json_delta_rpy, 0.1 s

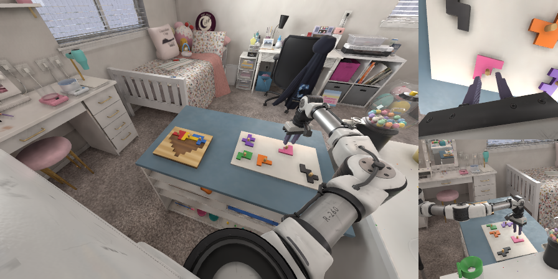R 885 -124 70, 0 -1 -100, -52 85 -1, 32. Base. Camera 244 35 594, 64 31 -71, 43 -90 0

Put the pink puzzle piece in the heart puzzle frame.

{"arm": {"position": {"x": 0.1, "y": -0.3, "z": -1.7}}}
